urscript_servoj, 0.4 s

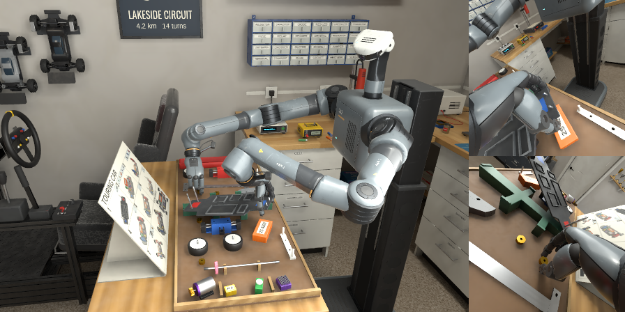R joints 70 26 -54 45 102 -74 -70, 682 -68 30, 0 0 -100, -4 100 0, 4, tips 16 32 123, 25 61 124, 6 45 64, -13 42 57. L joints 45 59 -34 102 115 -103 -61, 462 199 115, -21 11 -97, 47 88 0, 63, tips 17 -6 123, 27 -87 124, 6 -84 124, -16 -88 121. Torso joints 658. Base. Camera 670 1166 737, -10 -91 -41, -99 10 1
servoj([1.2159, 0.4528, -0.9453, 0.7851, 1.7868, -1.2857, -1.2181]) # right
rq_move(243) # right
set_thumb([0.016, 0.032, 0.123]) # right
set_index([0.025, 0.061, 0.124]) # right
set_middle([0.006, 0.045, 0.064]) # right
set_ring([-0.013, 0.042, 0.057]) # right
servoj([0.7816, 1.0308, -0.5938, 1.7876, 2.0030, -1.7929, -1.0691]) # left
rq_move(88) # left
set_thumb([0.017, -0.006, 0.123]) # left
set_index([0.027, -0.087, 0.124]) # left
set_middle([0.006, -0.084, 0.124]) # left
set_ring([-0.016, -0.088, 0.121]) # left
set_torso([0.658])
set_base([0.000, 0.000, 0.0000])

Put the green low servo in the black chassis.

servoj([1.2158, 0.4432, -0.9457, 0.7685, 1.7813, -1.2789, -1.2326]) # right
rq_move(255) # right
set_thumb([0.019, 0.041, 0.121]) # right
set_index([0.024, 0.052, 0.121]) # right
servoj([0.7830, 1.0295, -0.5945, 1.7854, 2.0050, -1.7948, -1.0665]) # left
rq_move(129) # left
set_thumb([0.018, -0.014, 0.123]) # left
set_index([0.028, -0.083, 0.124]) # left
set_middle([0.006, -0.083, 0.124]) # left
set_ring([-0.017, -0.087, 0.121]) # left
set_base([0.000, 0.000, -0.0004])
